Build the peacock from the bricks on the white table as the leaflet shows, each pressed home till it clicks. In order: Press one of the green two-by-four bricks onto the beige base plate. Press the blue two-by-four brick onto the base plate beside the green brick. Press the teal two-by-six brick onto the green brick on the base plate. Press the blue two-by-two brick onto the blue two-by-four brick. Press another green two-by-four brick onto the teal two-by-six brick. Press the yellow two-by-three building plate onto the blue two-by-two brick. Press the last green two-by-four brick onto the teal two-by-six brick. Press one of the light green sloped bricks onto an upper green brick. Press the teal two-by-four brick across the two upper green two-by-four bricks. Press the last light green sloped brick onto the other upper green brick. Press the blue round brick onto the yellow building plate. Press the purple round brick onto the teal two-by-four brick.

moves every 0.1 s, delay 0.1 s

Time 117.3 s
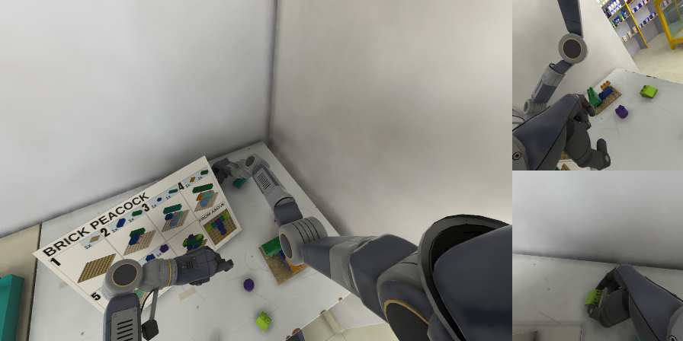C551 R457668375441575471457500590013t515528624i515568625m506543565r491541558l479540552e528619296 L475658287532594512412534466029t516484607i516423607m506456574r490460566l479461559e458629204 E485550

R543469497
R547469488
R546474476m500501499r500502499l500501499
R542478466
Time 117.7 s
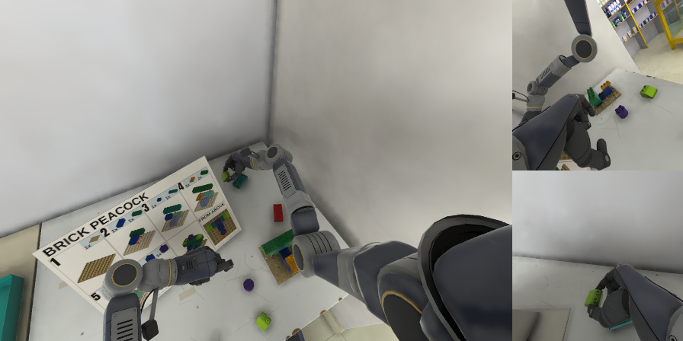C551 R476655372441576472457500590013t515528624i515568625m506544563r490541556l478541551e536624290 L475658287532594512412534466029t516484607i516423607m506456574r490460566l479461559e458629204 E485550

R537483457
R534486452500499499500
R531489449
R528491447
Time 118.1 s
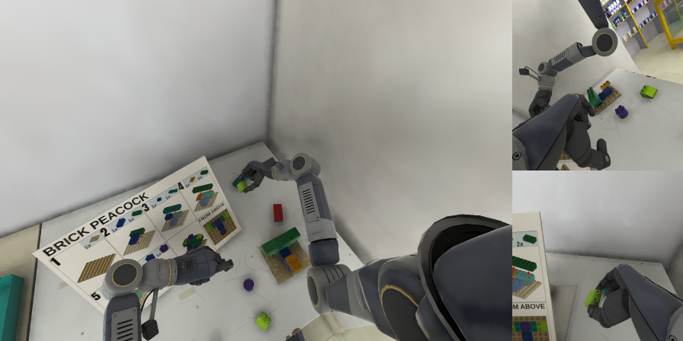C551 R492648354442576473457500590013t515528624i515568625m506545562r490543556l478542551e543631273 L475658287532594512412534466029t516484607i516423607m506456574r490460566l479461559e458629204 E485550

R525493446
R523495447499498500500
R521497449
R518499452
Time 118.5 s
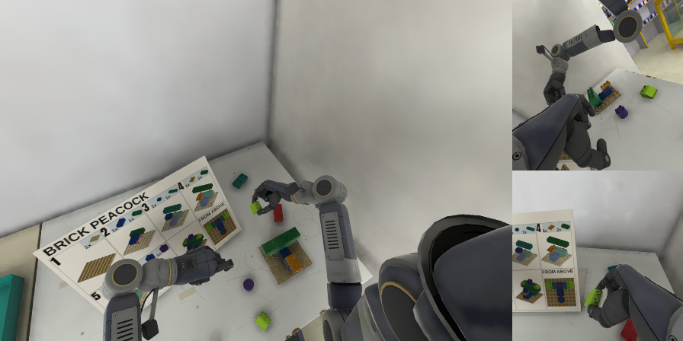C551 R503645331442577472456500590013t515528624i515568625m506545562r490543556l478542551e548633252 L475658287532594512412534466029t516484607i516423607m506456574r490460566l479461559e458629205 E485550

R515501457
R513503461t501525491
R510507468
R508511475
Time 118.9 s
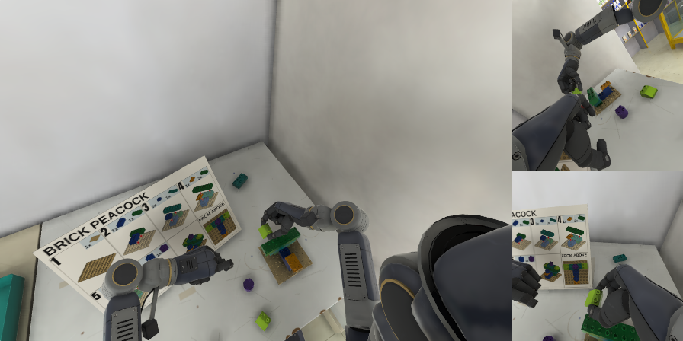C551 R510646313442576471456500590013t515528624i515568625m506545562r490543556l478542551e551630233 L475658287532594512412534466029t516484607i516423607m506456574r490460566l479461559e458629205 E485550

R504515485
R501516493
R500513498
R501509499500500499500
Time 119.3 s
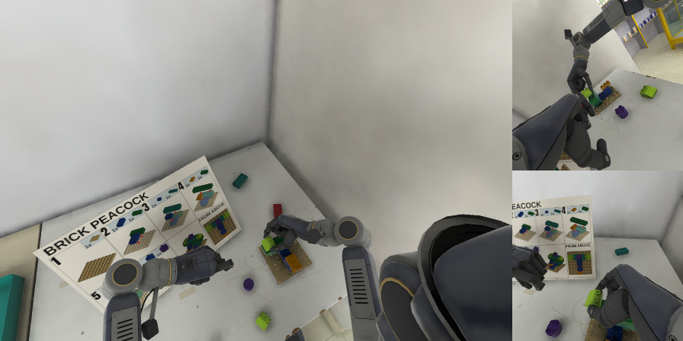C551 R511653307442576471456501590013t514528624i515568625m506545562r490543556l478542551e551626224 L475658288532594512412534466029t516484607i516423607m506456574r490460566l479461559e458629205 E485550

R500504500
hold
hold
hold
R501500499500498502500
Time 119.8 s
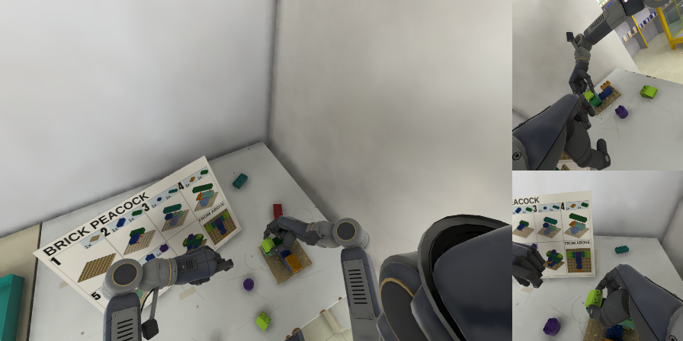C551 R511654307443577471456501590013t514528624i515568625m506545562r490543556l478542551e552626223 L475658287532594512412534466029t516484607i516423607m506456574r490460566l479461559e458629205 E485550

R501501500500497503500
R500502500
R500502499
R500502499
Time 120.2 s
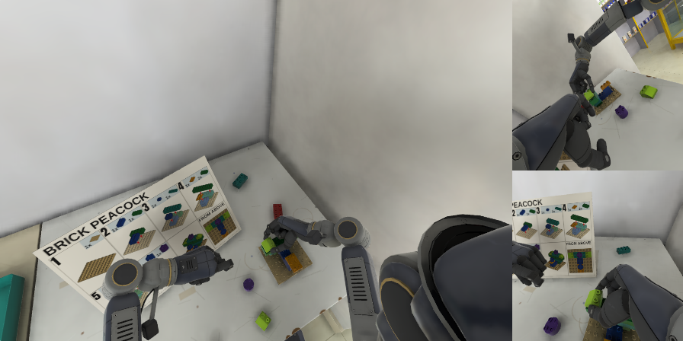C551 R511655307441575469453500589013t514528624i515568625m506545562r490543556l478542551e551626225 L475658287532594512412534466029t516484607i516423607m506456574r490460566l479461559e458629205 E485550

R500502499
R500503499
R500503499
hold
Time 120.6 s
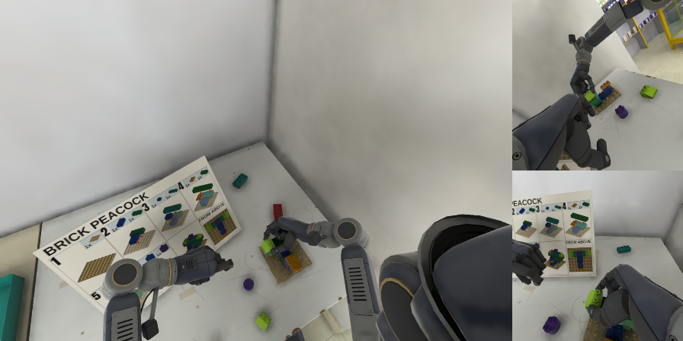C551 R511656307441575469453500588013t514528624i515568625m506545562r490543556l478542551e551626225 L475658287532594512412534466029t516484607i516423607m506456574r490460566l479461559e458629205 E485550

R500502499
hold
R500502499500500500500
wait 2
R500504499
R500507499
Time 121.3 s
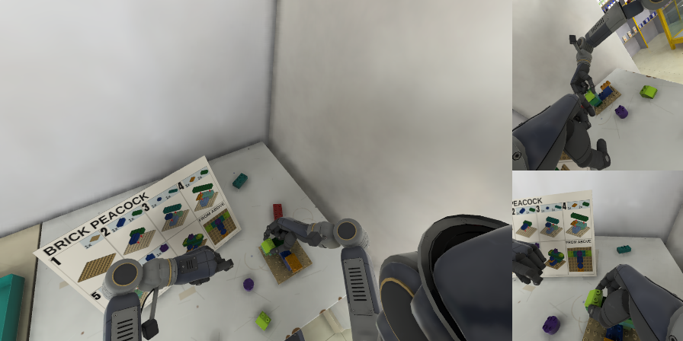C551 R511656307441575470453499588013t515528624i515568625m506545562r490543556l478542551e551626225 L475658288532594512412534466029t516484607i516423607m506456574r490460566l479461559e458629205 E485550

R500509499
R499509499
hold
hold
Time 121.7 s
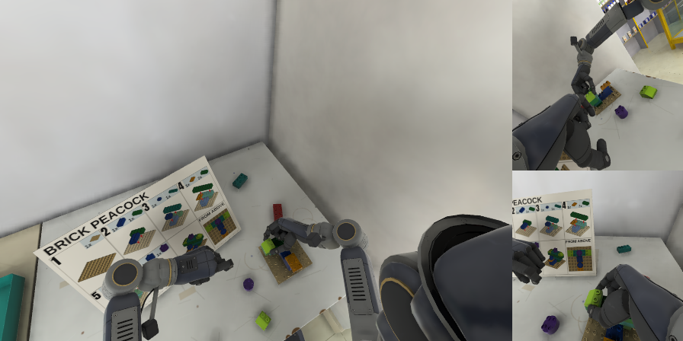C551 R511658308441575470453499588014t516528624i515568625m506545562r490543556l478542551e551626225 L474658288532594512412534466029t516484607i516423607m506456574r490460566l479461559e458629205 E485550

R500505499t499513497i502487497
R500502499t499500500i500499500
R499500499t500498500i500501500
R499498499t500498500i500503500
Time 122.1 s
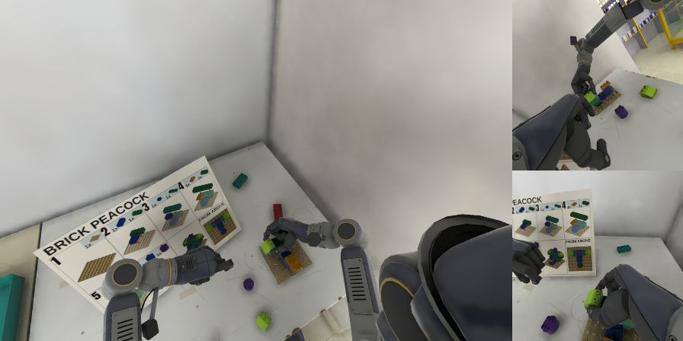C551 R511657308441575470453499588016t515526624i515569625m506545562r490543556l478542551e551626225 L475658288532594512412534466029t516484607i516423607m506456574r490460566l479461559e458629205 E485550

R500491499t501497500i500503500
R500483500501500501500t501500500i500500499
R497475508504500502500t500490500i500508500m500499503r500498502l500499502
R494471517506500504500t499482500i500517500m500498507r500499504l500499503
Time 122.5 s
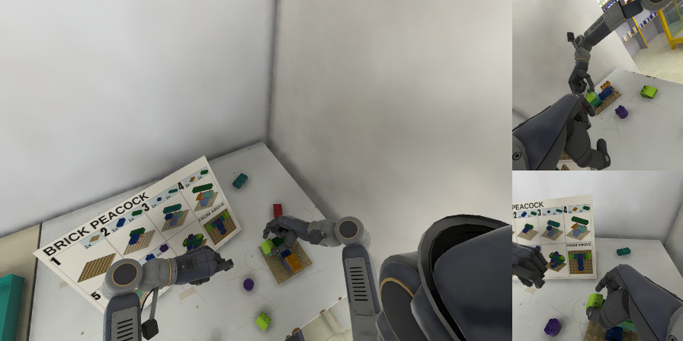C551 R511652308441575470453498588019t516524624i515571625m506545562r490543556l478542551e551626225 L475658287532594512412534466029t516484607i516423607m506456574r490460566l479461559e458629205 E485550

R492475524507500506500t499481500i500517501m500499508r500497505l501498506
R491482527507500506500m500499507r500499506l501499503
R493487521505500504500m500500505
R495491513503500502500r500501504l500500502
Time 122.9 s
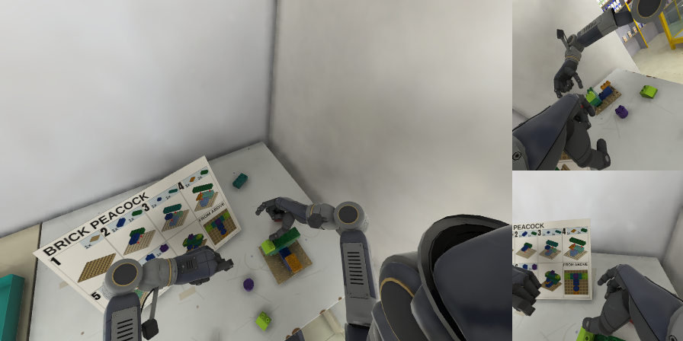C551 R507642319435573478454486588046t515505624i515589626m506543571r490540562l478540556e550630233 L475658287532594512412534466029t516484607i516423607m506456574r490460566l479461559e458629205 E485550

R497496505502500501500m500500502r500500502
Rr500500502
Rl500500502
Rr500500501
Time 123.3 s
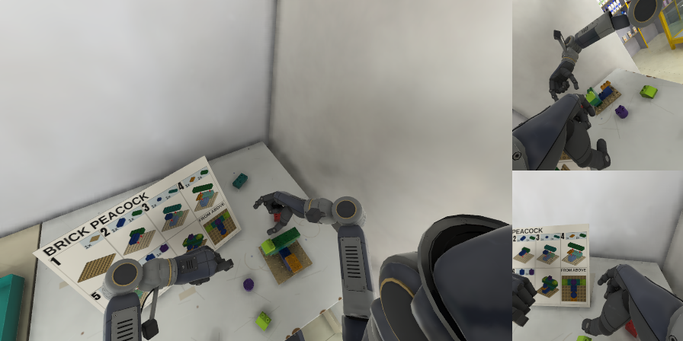C551 R506641321434572479454483587047t515504624i515589626m506543574r490540565l478540557e550631237 L475658287532594512412534466029t516484607i516423607m506456574r490460566l479461559e458629205 E485550

hold
Rt500499500i501503500m500500504l501499501
Rt500494501i504508501m499505523
Rt500488500i506510500m499529544
Rt500486498i506510499m500552544
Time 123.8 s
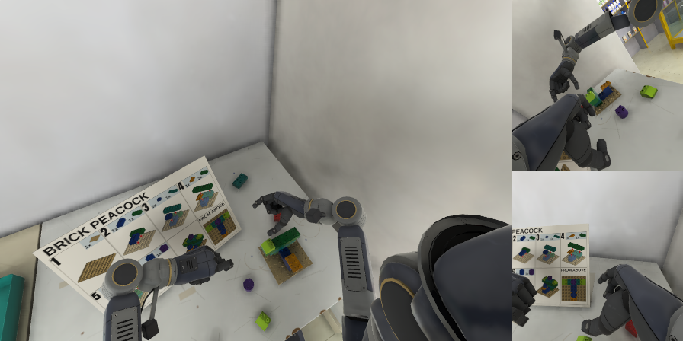C551 R506641321434572479454483587054t515500625i517596626m505544588r490540566l479539559e550631236 L475658287532594512412534466029t516484607i516423607m506456574r490460566l479461559e458629205 E485550

Rt500490498i506509498m501552527
Rm501537508
Ri502503499m501518500
hold
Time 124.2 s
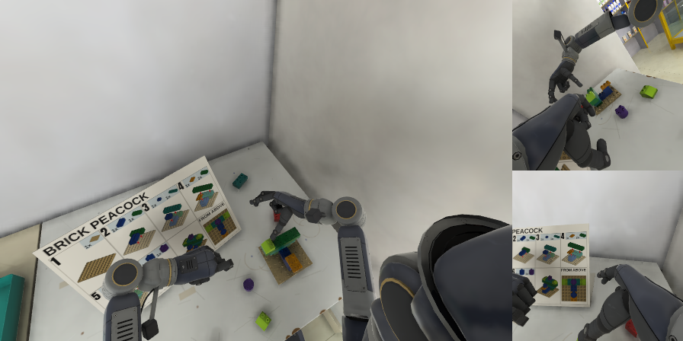C551 R506641321434572479454483587096t515488623i524606624m506601626r490540566l479539559e550631236 L475658287532594512412534466029t516484607i516423607m506456574r490460566l479461559e458629205 E485550

Rm500503500
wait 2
R500500501t500501500i500498500m500499500
R497502507500499499500t500509501i500487501m500491500
R494504516501497498500t500513501i500484501m500488500
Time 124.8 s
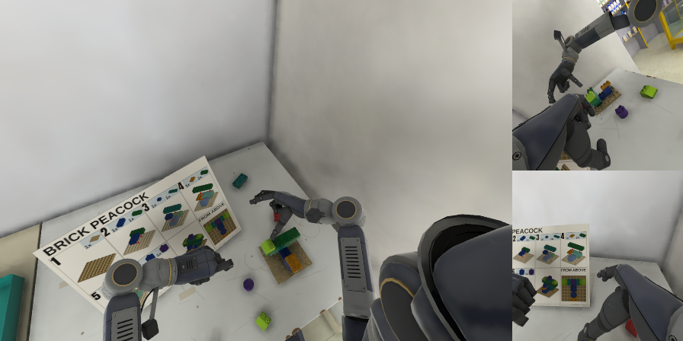C551 R506641322434572479454483587096t515488623i524605624m506606625r490540566l479539559e550631237 L475658287532594512412534466029t516484607i516423607m506456574r490460566l479461559e458629205 E485550

R489506530503495496500t500515501i500486501m500488500
R485508542504493494500t500513500i500487500m500488500
R482508549505490492500t500513500i500488500m500488500
R480508551505489490500t500513500i500490500m500488500
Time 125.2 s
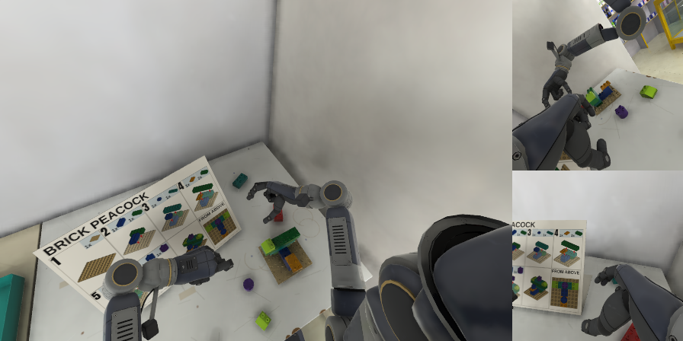C551 R502644334440577477447483583070t515504624i524587626m506592625r490540566l479539559e548633253 L475658287532594512412534466029t516484607i516423607m506456574r490460566l479461559e458629205 E485550

R480508551505489489500t500506500i500495500m500490500
R481508549505488489500t500504500m500495500
R482509546505489489500t500501500i500498500m500499500
R483510542504490489500t500508499i499495499m500497499r500500499l500500499
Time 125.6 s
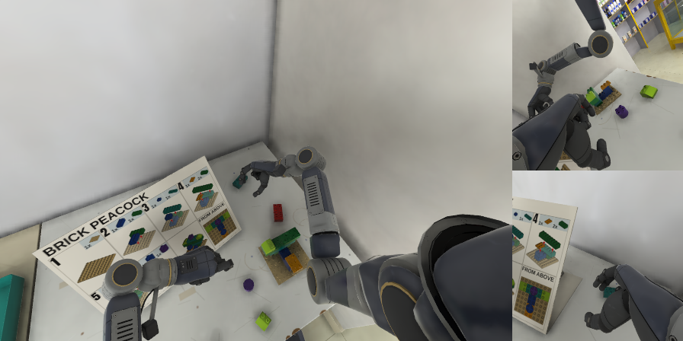C551 R494648357458586473430488570048t515515624i524578625m506579625r490540566l479539559e542629280 L475658287532594512412534466029t516484607i516423607m506456574r490460566l479461559e458629204 E485550

R485511537503491491500t500501500i500499500m500498500r499500500l500501500
R487512533503493492500t501507499i500497499m500494499r500500499l500500499
R490514527503494493500t500497500i500503500m500500501r500500501l500500501
R492515521502495495500m500501500
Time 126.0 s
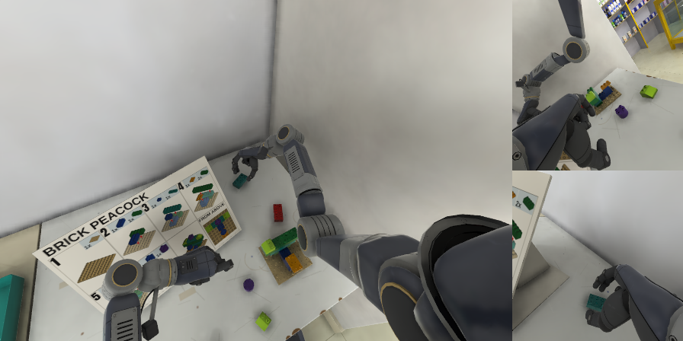C551 R488654374475592471419496559041t515519624i524575625m506576625r490540565l479540559e538617301 L475658287532594512412534466029t516484607i516423607m506456574r490460566l479461559e458629204 E485550

R495516512501497497500t500496501i500503501
R498516505501499498500
R499512501
R500507500
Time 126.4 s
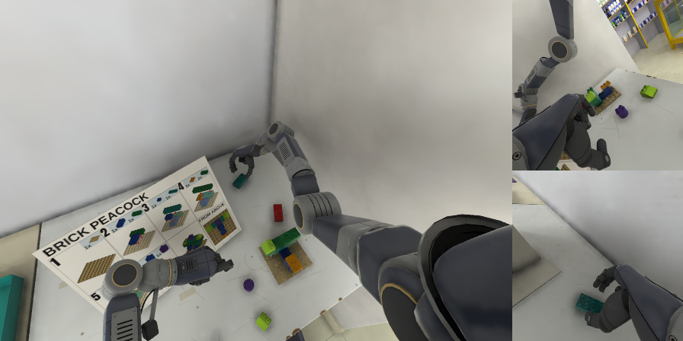C551 R485661380482594471416500554046t515516624i523577625m506577625r490540566l479539560e536610309 L475658287532594512412534466029t516484607i516423607m506456574r490460566l479461559e458629204 E485550

R500503499501500500500
hold
hold
R499506498
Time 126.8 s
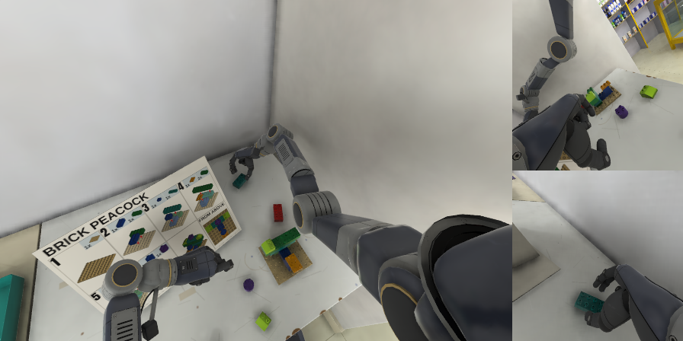C551 R485663381482594472416500554046t515516625i523577626m506577625r490540566l479539560e536610309 L475658287532594512412534466029t516484607i516423607m506456574r490460566l479461559e458629204 E485550

R498512497t500501500i500499500m500499500
R498514497
R499514498t500505500i500495500m500496500
R500512498t500506500i500494500m500496500
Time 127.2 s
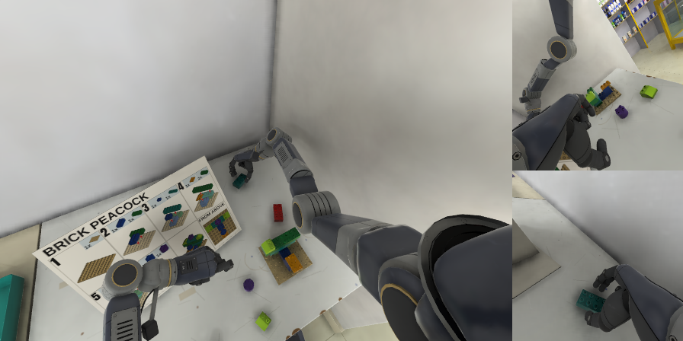C551 R485668380482594472416500554044t515517625i523577626m506576625r490540566l479539560e535610309 L475658287532594512412534466029t516484607i516423607m506456574r490460566l479461559e458629204 E485550

R500508499i500494500m500496500
R501504499t500505500i500494500m500496500
R501501499t500504500i500494500m500496501
Rt500505500i500494500m500496501
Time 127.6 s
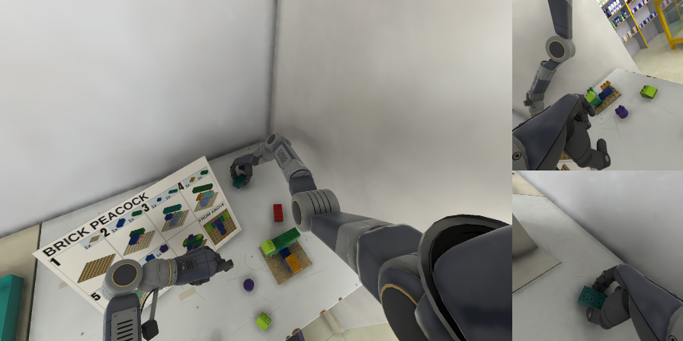C551 R484672380482594472416500554033t515523625i523570626m506572625r490540566l479539560e535609310 L475658287532594512412534466029t516484607i516423607m506456574r490460566l479461559e458629204 E485550

R500500499t499500500i500499500m500495500
Rm500494499
Rt500507499i500495499m500497499r500500499
Rt502519495i499490497m500494497r500500497l500500498
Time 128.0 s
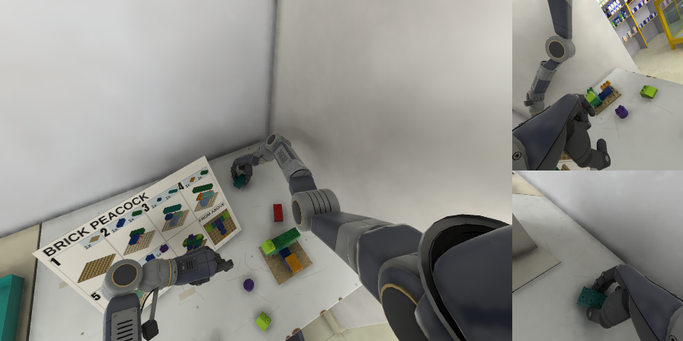C551 R485672380482594472416500554029t515523625i524567626m506567626r490540566l479539560e535609310 L475658287532594512412534466029t516484607i516423607m506456574r490460566l479461559e458629204 E485550

Rt503529491i498486496m500490496l501500497
Rt503530489i498485495m500488495r500500497
Rt503529490r500500497l501501497
R500498499r500500497
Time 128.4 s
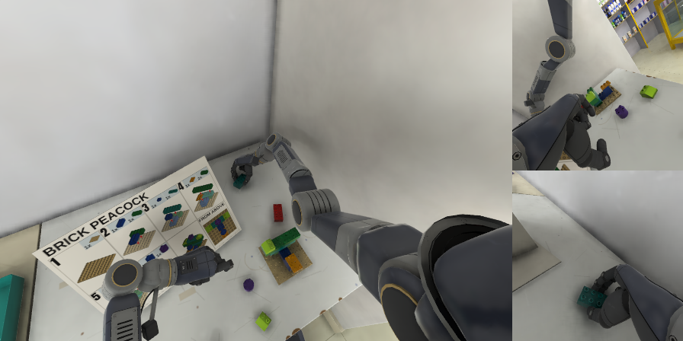C551 R485672380482594472416500554026t515526624i524566626m506567625r490540563l479539557e535609310 L475658287532594512412534466029t516484607i516423607m506456574r490460566l479461559e458629204 E485550

R500491498r500500497l500500498
R501483497r500500497l500500498
R505478491502502501500
R509477483504504502500r500501497l500501498
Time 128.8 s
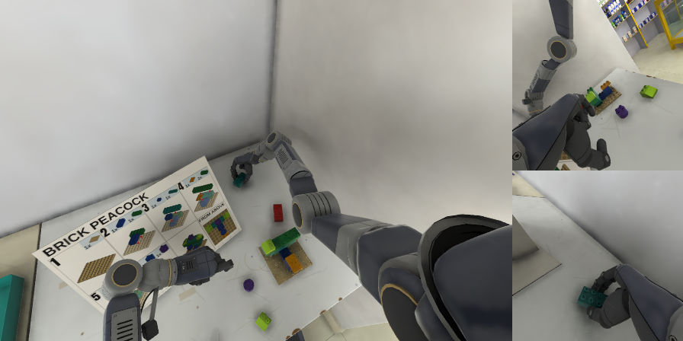C551 R485669380482594472416500554026t515526624i524566626m507567625r490540560l479540555e535610308 L475658287532594512412534466029t516484607i516423607m506456574r490460566l479461559e458629204 E485550

R512478477504505502500
R517478470504506503500
R521478463505507504500r499501499l500501498
R524478458505509504500
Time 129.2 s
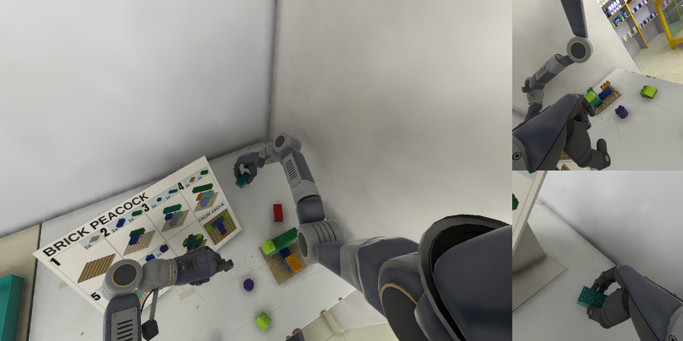C551 R490659371477595480420493560026t515526624i524566626m507567625r490541557l478541553e539623293 L475658287532594512412534466029t516484607i516423607m506456574r490460566l479461559e458629204 E485550

R526478454504510503500
R527480451502511503500r500501499
R527482450499512503500
R528483451497511501500
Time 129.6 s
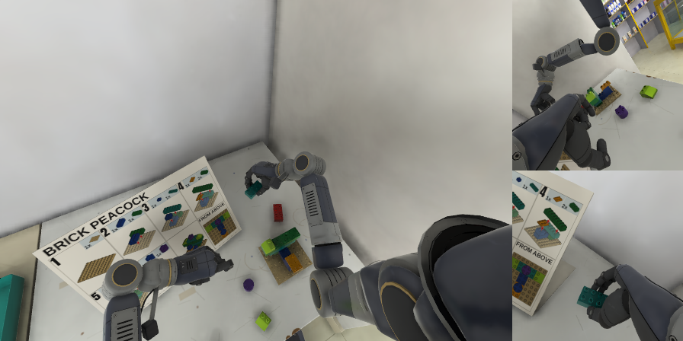C551 R501650352470595491431485571026t515526624i524566626m507567625r490542556l478542551e545632269 L475658287532594512412534466029t516484607i516423607m506456574r490460566l479461559e458629205 E485550

R528485451496511500500
R526488453494510499500
R525491456493509498500
R523495460493508498500
